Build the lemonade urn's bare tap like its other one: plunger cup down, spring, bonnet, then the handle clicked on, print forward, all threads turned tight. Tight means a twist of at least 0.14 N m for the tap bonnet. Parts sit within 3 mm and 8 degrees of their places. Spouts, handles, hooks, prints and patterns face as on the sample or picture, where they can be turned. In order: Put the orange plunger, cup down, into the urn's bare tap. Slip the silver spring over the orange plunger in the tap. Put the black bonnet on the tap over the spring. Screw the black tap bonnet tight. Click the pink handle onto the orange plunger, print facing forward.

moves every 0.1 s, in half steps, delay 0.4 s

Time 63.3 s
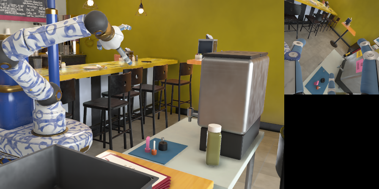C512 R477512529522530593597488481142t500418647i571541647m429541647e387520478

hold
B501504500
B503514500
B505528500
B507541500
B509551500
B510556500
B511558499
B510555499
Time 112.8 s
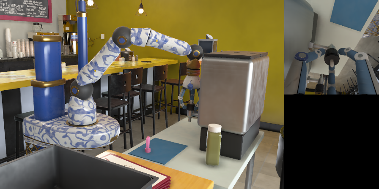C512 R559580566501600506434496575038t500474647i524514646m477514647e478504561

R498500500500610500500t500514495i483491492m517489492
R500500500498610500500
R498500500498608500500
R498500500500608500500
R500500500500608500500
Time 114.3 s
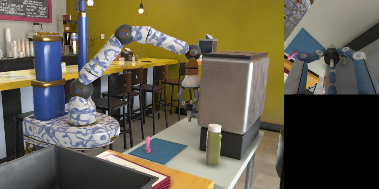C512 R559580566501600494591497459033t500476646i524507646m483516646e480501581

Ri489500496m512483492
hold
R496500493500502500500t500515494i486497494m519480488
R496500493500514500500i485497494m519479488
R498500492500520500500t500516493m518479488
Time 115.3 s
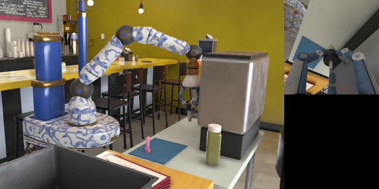C512 R559581567501600494588497453032t500476646i519510645m479515646e480502580

R496500493500514500500t500520491i479497491m521473484
Rm522473483
Rt500520490i478499490m519473484
Rm519472484
Rt500521490i478500491
Rt500515493i485496493m518479488
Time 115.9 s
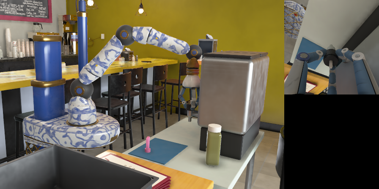C512 R559581567501600494586497448032t500476646i520509645m479516646e480502581

R496498493t500505498i494500498m506493497
R496496493t500499500i500501500m499500500
R497496495t500499500i500501500m498500500
R497492495t500499500i500502500m497500500
R499480496t500499500i500502500
R497464497
R490442494i498500499
R480428486t500500499i497499498
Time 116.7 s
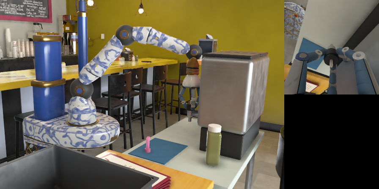C512 R559580566500600494585497448037t500473646i524509646m478517646e480501580

R456446469500492502500i499501500
R431476451500484502500t500499500i501502501m499499500
R421502443502474501500i502503502m498498500
R422516440502466501500t500499501
R428526441502462501500i502502500
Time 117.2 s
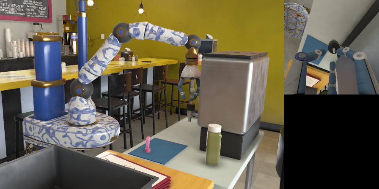C512 R554567563500600494586497449038t500473646i522511645m477517646e474497579

R431530442502462501500i501501500
R431534444502462501500i501501500
R431538444502462501500
R434542446502462501500
R436548445502462501500
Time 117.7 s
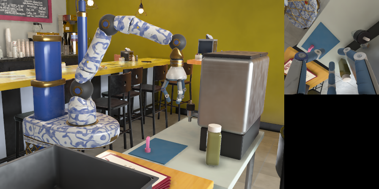C512 R535571547502600496597498477041t500471647i525514646m475515646e459489575

R439552449500462502500
R441558452501464504500
R449564459500466502500
R459564465500472502500
R471552474500484502500
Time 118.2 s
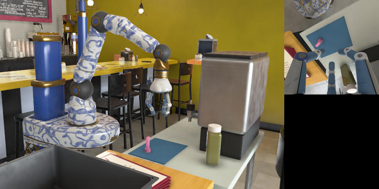C512 R518583533502600499599498511042t500471647i525514646m475515646e453487571

R482538486
R490520494
R498506499
hold
hold
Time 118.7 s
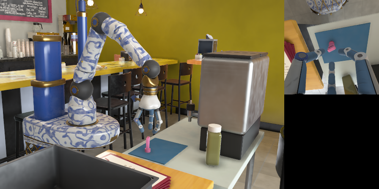C512 R508598525500600500595500530042t500471647i525514646m475515646e455489565

R503514503
R504528507
R504540507
R501546504500500498500
R500552502
R500550500
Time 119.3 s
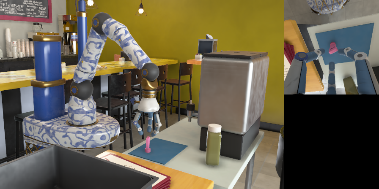C512 R508601525500600500595500530042t500471647i525514646m475515646e457490564

R500542500
R500534500
R500526500
R498520500
hold
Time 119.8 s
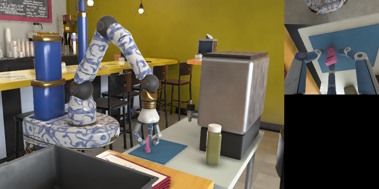C512 R509613526501600499595500530042t500471647i525514646m475515646e463494561

R500502500
hold
R500500500
Rt500503500i498499500m502498500
Rt500505500i496498500m504497500
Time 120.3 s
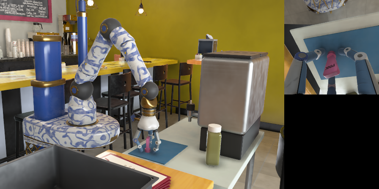C512 R509618526501600499595499530042t500471647i525514646m475515646e465495559

Rt500505500
Rt500505500i496498500m504498500
Rt500505500i496498500m504498500
Rt500505500i496498500m504498500
Rt500505500i496498500m504498500
Rt500505500i496498500m504497500
Rt500505500i496498500m504497500
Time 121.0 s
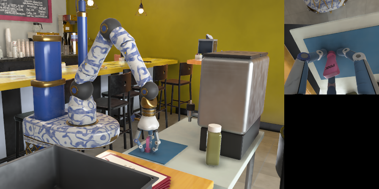C512 R509618526501600499595499530031t500478647i521512646m479512646e465495559

Rt500501500i499499500m501499500
Rt500512493i485491491m515491491
Rt500523485i472483479m529483479
R500498500t500531479i464479469m537479468
R500482500t500529481
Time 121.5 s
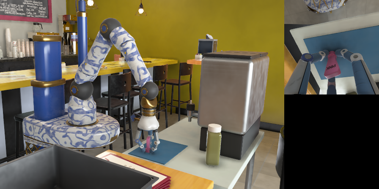C512 R509618526501600499595499530022t500483647i517510647m483510647e465495559

R502462501t500527482m536481470
R508438506500502500500
R515422511500504500500
R525410519500508500500
R535408525500512502500
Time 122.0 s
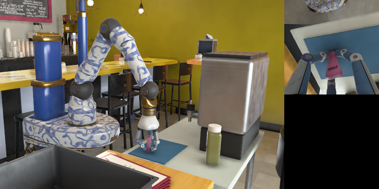C512 R509616526501600499595499530017t500487645i515509645m485507645e463494561

R542410531500514502500
R550416537502514500500m536483471
R555422542502514500500
R560428545500514500500
R565434550500516500500
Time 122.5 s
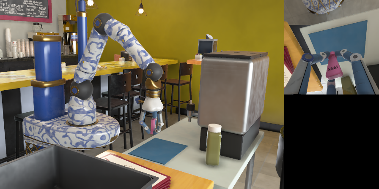C512 R515594530501600499597500523017t500487645i515509645m485508645e456489568

R568440554500516500500
R571448555502514500500
R573452557502514500500t500526483i464479469m537483470
R576460560500514500500e551522517
R578468562500514500500e556528520
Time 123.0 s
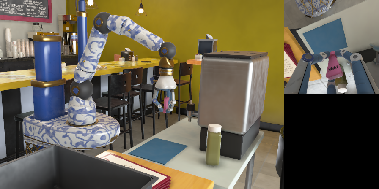C512 R530575543501600499600499510017t500487645i516509645m485508645e458489572

R574476559500512500500
R566484552501508498500
R551492541501504498500
R535496527
R517498512
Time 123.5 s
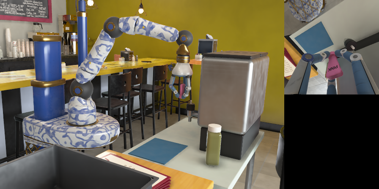C512 R549564558500600500600500497017t500487645i516509645m485509645e472496576

Ri463481469
R500500500
hold
R500502500500498500500
R498510499500488498500
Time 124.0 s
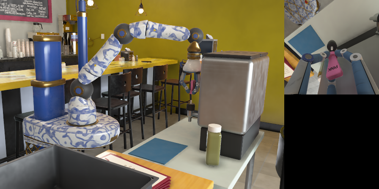C512 R559562566501600500600499494017t500487645i516509645m485509645e478500578

R496520499499478496500
R496524499501472496500
R496524499501472498500
R498520499500482498500t500525484m537484469
R498518499
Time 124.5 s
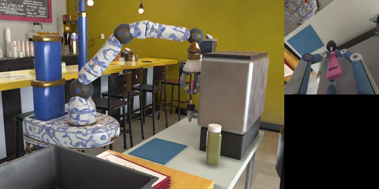C512 R559564566502600500600498500017t500487645i516509645m485509645e477499577

R498516500500500500500
R500514500
R500508500
hold
hold
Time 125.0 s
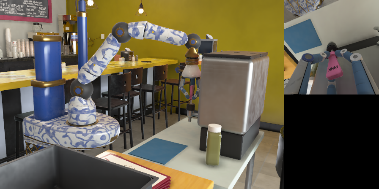C512 R558569566504600500599496516017t500487645i516509645m486509645e476499577

R500508500
R500514500
R500518500
R498518500
R498522500
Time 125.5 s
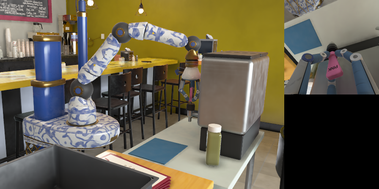C512 R558571566503600500599497515017t500487645i516509645m486509645e476499577

R500526498t500524485i462482469m536484471
Rt500526482i464480471m533480472
R500524500
hold
hold
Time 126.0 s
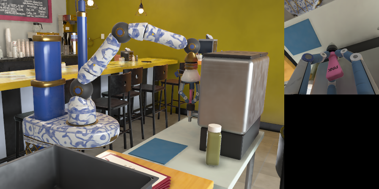C512 R558574566504600500599496515016t500487644i517509645m486509644e476499577

R500530500
R500536500
hold
R502532500
hold
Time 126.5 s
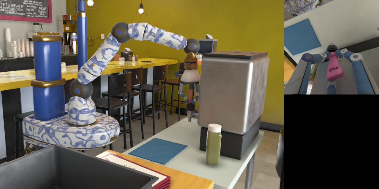C512 R558574566505600500599495515016t500488644i516509645m486508644e476499577

hold
R502522500499506504500
R502510500499510504500
R502500500500514502500
R502492500500512502500
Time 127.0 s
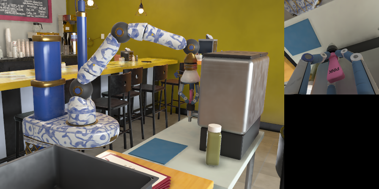C512 R558574566505600501599495515016t500489643i516510645m485508644e476499576

R500492500500508500500
hold
hold
hold
R500494500t500513493i480487488m520490488
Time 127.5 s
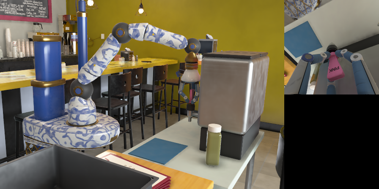C512 R558573566503600501600497506016t500488643i516510645m484507645e476499577

Rt500501500i499500500m501500500
R500492500t500499500i501500500m499500500
R500490500t500499499i501501499m499501499
R500480498t500499499i501500499m499500499
R500464500t500498499i501501499m499501499
R500440500t500489501i508504500m493505500
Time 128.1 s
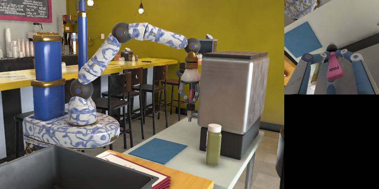C512 R558573566504600500600496506019t500486644i517511646m483508646e476499577

R497420503498500500500t500482502i513507501m488509501
R480414513497500497500t500478502i517509501m484511501
R461422526494500491500t500481502i514507501m486510501
R443444536488500482500
R434466542481500474500
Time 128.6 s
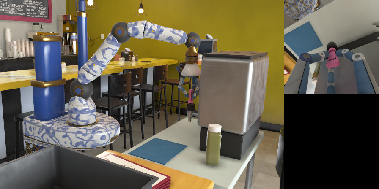C512 R558563566504600500600496506030t500480644i521513645m479510645e475498577

R431482545478500468500
R431492545480500470500
R434498542481500472500
R439502539481500474500
R454504530487498480500
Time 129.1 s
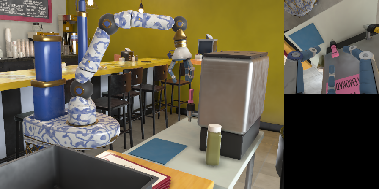C512 R546548574520598490598481507069t500458647i537521647m464521646e449486583

R470504520493498487500
R486502510497500495500
hold
hold
hold
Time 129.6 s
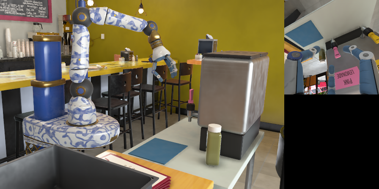C512 R532548582542588476591460512069t500457647i537521647m463521646e426483583

hold
hold
hold
hold
hold
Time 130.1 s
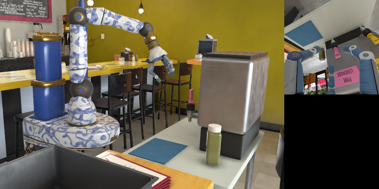C512 R531548583543587475590459512069t500457647i537521647m463521646e425483583

hold
hold
R500500500
hold
hold
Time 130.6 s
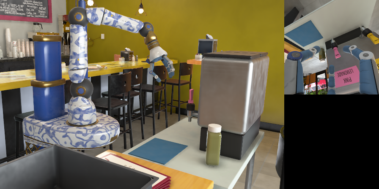C512 R531548583543587475590459512069t500457647i537521647m463521646e425483583

hold
hold
hold
hold
hold
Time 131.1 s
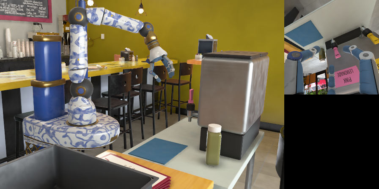C512 R531548583543587475590459512069t500457647i537521647m463521646e425483583

done
